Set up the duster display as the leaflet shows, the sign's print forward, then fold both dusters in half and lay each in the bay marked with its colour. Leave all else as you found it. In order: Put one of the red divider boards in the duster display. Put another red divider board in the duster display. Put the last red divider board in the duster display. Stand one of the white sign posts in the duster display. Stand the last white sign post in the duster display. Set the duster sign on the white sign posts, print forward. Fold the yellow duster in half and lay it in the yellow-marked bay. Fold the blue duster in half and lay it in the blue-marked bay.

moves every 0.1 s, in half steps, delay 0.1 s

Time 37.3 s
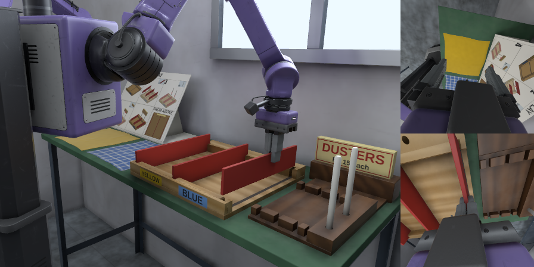C515 R548568450498600499571500429007e501445452 L378527593500600500572500569094e349445519

R500510500
R501508503
R502508504
R503508502
R502510501
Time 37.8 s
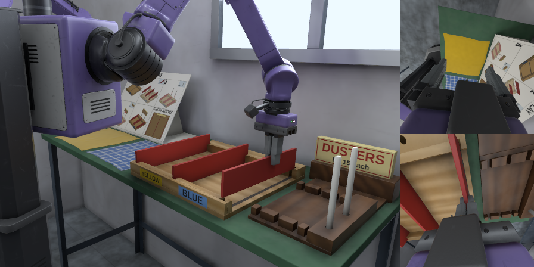C515 R548570450498600498571500429007e502446453 L378527593500600500572500569094e349445519

R500512500
R498514499503500499500
R498512499
R497512498
R498512499501500498500
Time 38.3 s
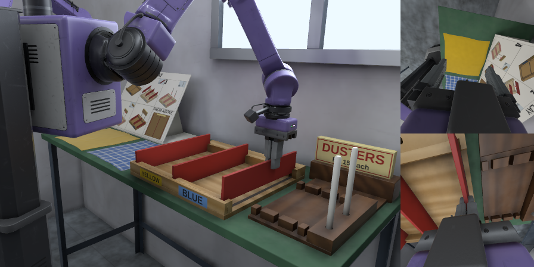C515 R548573450499600499571500429007e504447452 L378527593500600500572500569094e349445519

R498512499501500498500
R500512500
R500512500
R500512500
R498512499
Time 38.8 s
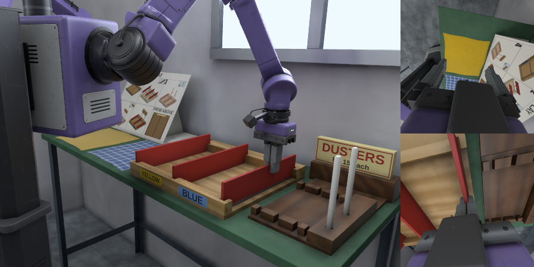C515 R548576450499600499571500429007e506448451 L378527593500600500572500569094e349445519

hold
hold
hold
hold
R500502500500500500533
hold
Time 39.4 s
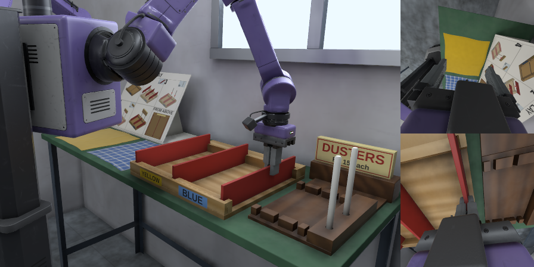C515 R548577450500600500571500429007e507449451 L378527593500600500572500569094e349445519

hold
hold
R500484500
R500458500
R500426500
